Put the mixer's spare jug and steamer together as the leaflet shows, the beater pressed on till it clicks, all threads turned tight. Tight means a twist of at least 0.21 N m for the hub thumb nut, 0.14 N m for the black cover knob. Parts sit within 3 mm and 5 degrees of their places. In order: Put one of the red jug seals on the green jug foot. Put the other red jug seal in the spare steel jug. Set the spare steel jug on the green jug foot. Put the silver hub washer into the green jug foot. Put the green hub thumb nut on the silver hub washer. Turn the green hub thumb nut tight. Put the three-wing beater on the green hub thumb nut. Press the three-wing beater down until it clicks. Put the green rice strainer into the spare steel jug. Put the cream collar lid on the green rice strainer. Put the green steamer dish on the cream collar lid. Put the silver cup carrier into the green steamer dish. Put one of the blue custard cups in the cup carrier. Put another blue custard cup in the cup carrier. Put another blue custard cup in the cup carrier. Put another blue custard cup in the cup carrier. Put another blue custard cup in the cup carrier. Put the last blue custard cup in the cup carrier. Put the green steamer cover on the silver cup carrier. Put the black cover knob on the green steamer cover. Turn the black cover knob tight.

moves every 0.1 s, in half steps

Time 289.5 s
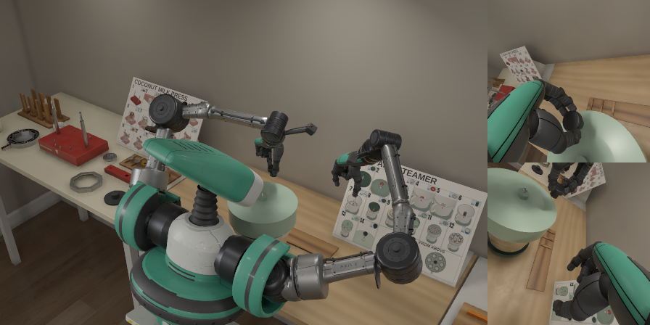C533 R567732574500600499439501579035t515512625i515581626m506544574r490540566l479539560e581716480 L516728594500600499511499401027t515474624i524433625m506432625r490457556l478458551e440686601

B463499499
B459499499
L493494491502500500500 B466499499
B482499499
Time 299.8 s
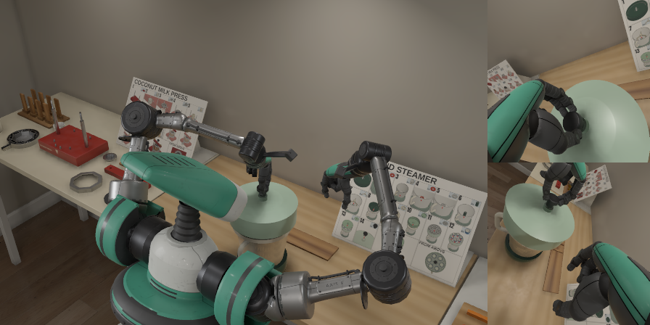C533 R558732559501600499439501579035t515512625i515581626m506544574r490540566l479539560e572716466 L508735580500600500472500404027t516475624i524434626m506433625r490460559l479460553e422685589

L500504502498612500500
L500504500498612498500t500480494r499499498l500499498e431570559
L500504500498612498500
L500504500498612500500
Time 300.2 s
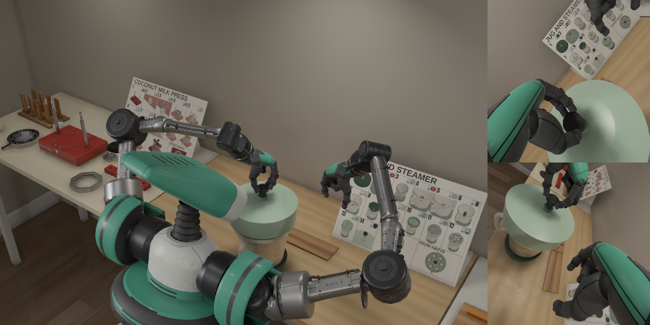C533 R558731560501600499439501579035t515512625i515581626m506544574r490540566l479539560e572716466 L508735580500600500412500453027t515475624i524434625m506433625r490459556l478459551e409698602

L500504500498614500500r500498499e482572538
L502502500498614500500
L500502500498612498500
L500502500498612498500e550554523
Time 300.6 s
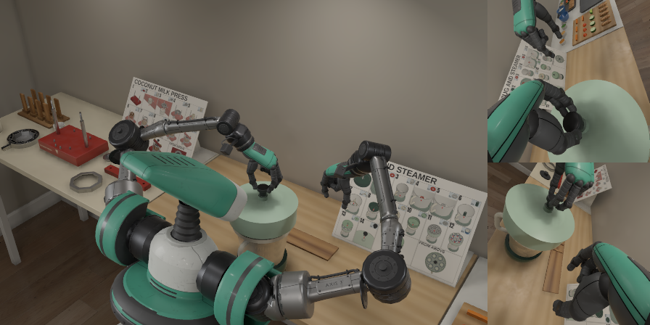C533 R558731560501600499439501579035t515512625i515581626m506544574r490540566l479539560e572716466 L508735580500600501405500530027t515475624i524434625m506433625r490457556l478458551e409712609

L500502498498614500500
L500502498498614502500e582530507
L500500500498614502500
L500500500498614500500
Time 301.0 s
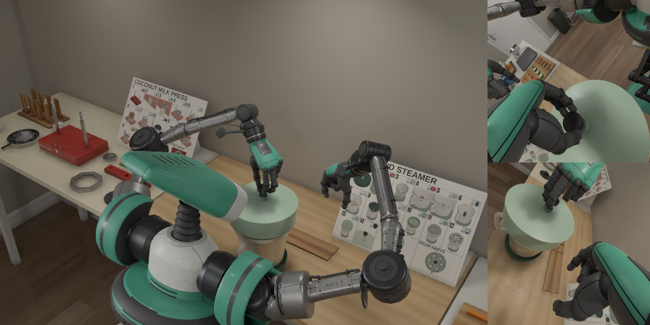C533 R558731560501600499439501579035t515512625i515581626m506544574r490540566l479539560e572716466 L508735580500600501455499589027t515475624i524434625m506433625r490457556l478458551e424719610

L500502500498614500500e599504476
L500502500500606502500t500486497i499507498m500505498
L500500498500586502500t500497500i500502500m500501500e574486468
Re498496498 L500502498500570502500t500501500i500499500m500499500e542454466
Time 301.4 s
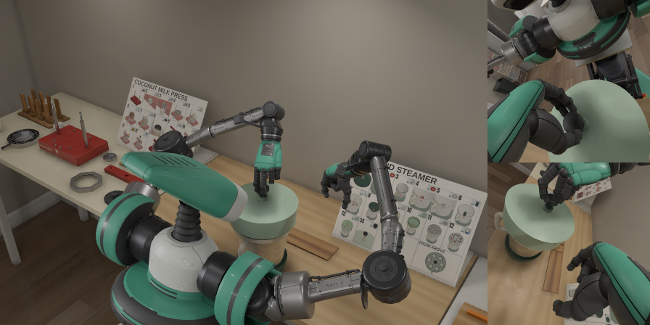C533 R558731560501600499439501579035t515512625i515581626m506544574r490540566l479539560e572716466 L508735580501600500525500597028t516476624i524434626m506433625r490457556l478458551e442719605

L498502498502560502500t499501500i500499500e517410454
L498502498502536502500t499501500i500498500m500498500e500392446
L500496498500474500500t499501500i500497500m500497500
L500498500500418500500t499505500i500492500m500494500r500501502l500501501e435496527
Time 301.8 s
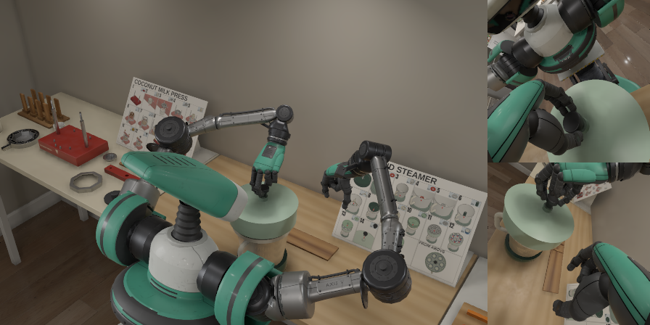C533 R558731559501600499439501579035t515512625i515581626m506544574r490540566l479539560e572715466 L508735580500600501543499590033t516479625i524431626m506430625r490457556l478458551e442702598

L498498504498392500500t499505499r500502506l501502505e420538554
L498498504498388500500t499503500r500502506l500501504e416552553
L500496502498386500500t499500500i499499500r500503504l500501502
L502496498500386500500t500499500m500499500r500500504l500501504
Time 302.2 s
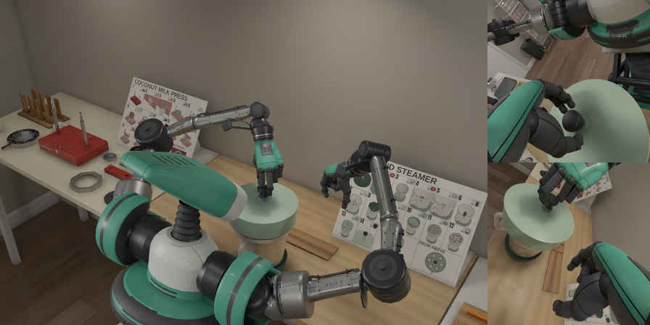C533 R558732560501600499439501579035t515512625i515581626m506544574r490540566l479539560e572715466 L508736580499600500468499595043t515483624i524425626m506425625r490460562l478460555e425709607

L500494498500386498500
L500496498500386498500r500499503l501500504e407470486
L500498500500386498500
L500498500500386498500e438440457
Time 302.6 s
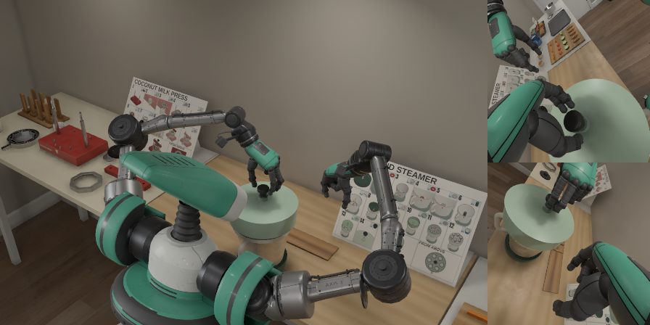C533 R558731560501600499439501579035t515512625i515581626m506544574r490540566l479539560e572715466 L508735580499600501410499543043t515482624i523425626m506425625r490460566l479461559e407703604

L500500500500388498500
L500498500500390498500e481436448
L500498498500388498500e514456467
L500498500502386498500e546474485
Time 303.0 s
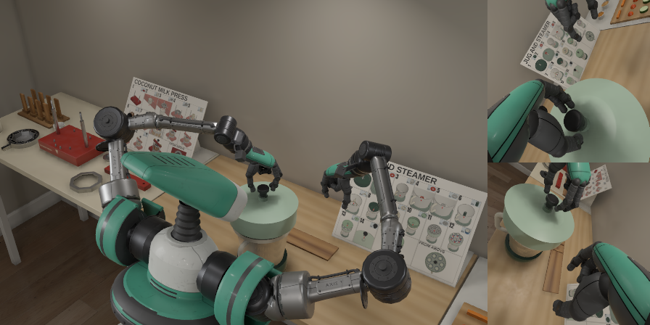C533 R558731559501600499439501579035t515512625i515581626m506544574r490540566l479539560e572715466 L508735580499600499406499467043t515482624i523425626m506425625r490460566l479461560e403691595

L502498500502386498500e575486496
L504498500502386498500e590484489
L504498500502386500500
L502498498502386500500
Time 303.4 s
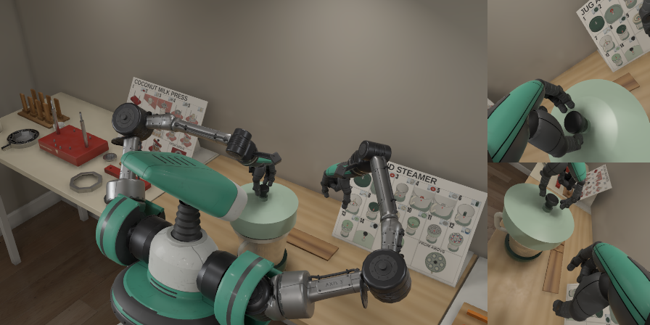C533 R558732560501600499439501579035t515512625i515581626m506544574r490540566l479539560e572715466 L508736581500600499458499409043t515482624i523425626m506425625r490460566l479461560e419687592

L500496496502386500500e587462437
L500498498502386500500
L500498500502386500500
L500498500500388500500t500497500i500504499m500503500e576492446
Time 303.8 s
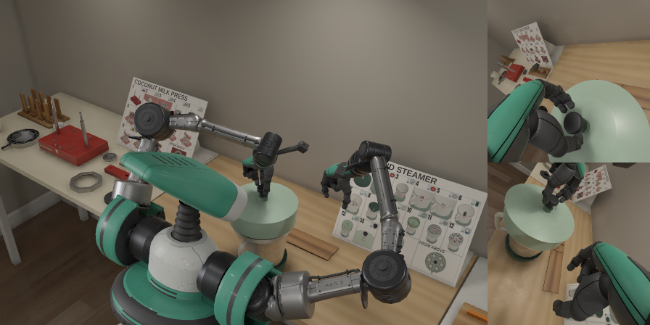C533 R558731559501600499439501579035t515512625i515581626m506544574r490540566l479539560e572715466 L508735581501600500536500407043t515482624i523425626m506425625r490460566l479461560e436682581

L500500498500388502500t500495500i500506499m500504500e568496445
L500498496502398500500i500505500m500504500e558494442
L500498498502436500500t500496500i500504500m500504500
L500496500500476500500t500502500i500504500m500504500
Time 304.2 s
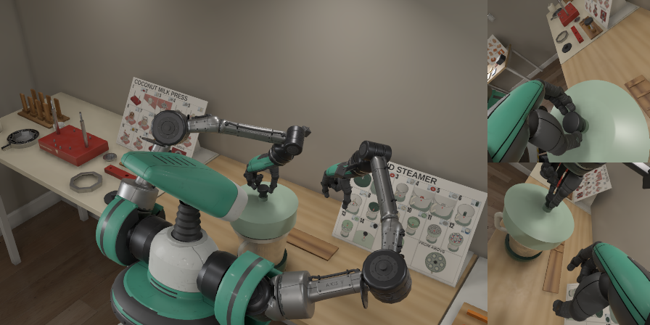C533 R558731559501600499439501579035t515512625i515581626m506544574r490540566l479539560e572715466 L508735580501600501586500450033t515478624i523431625m506429625r490460566l479461560e447680571

Li500504500m500504500
Li500504500m500504500
Li500504500m500504500
Lt501498500i500501500m501500500
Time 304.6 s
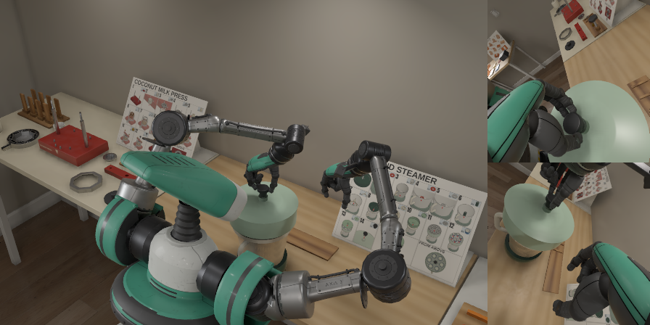C533 R558731560501600499439501579035t515512625i515581626m506544574r490540566l479539560e572715466 L508735581500600500587500451032t515480624i524435626m506433625r490460566l479461560e447681571

Lt501490499i500503499m500503499r500500499l500500499
Lt501482496i499507497m500507497r500500497l500500497
Lt501480495i499509497m499509496
L500502500500528500500t501482495i499509497r500500497l501500497e486492497
